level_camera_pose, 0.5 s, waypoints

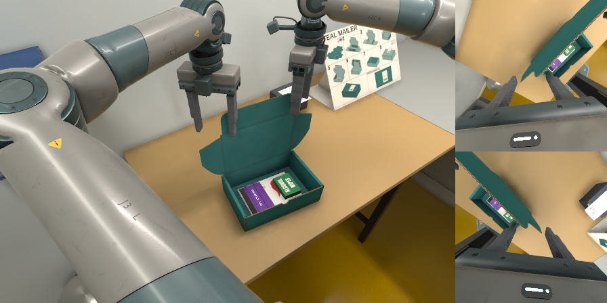R 172 433 613, 1 100 -2, 46 1 89, 79. L -57 433 518, 1 100 -2, 95 -1 -30, 79. Base. Camera 692, -4 71 71, 100 6 0
R543608403501600498546501589079 L486608380501600498595499470079 B500500500

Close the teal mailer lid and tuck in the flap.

R543622403501600498547501588071 L486622379501600498596499471070
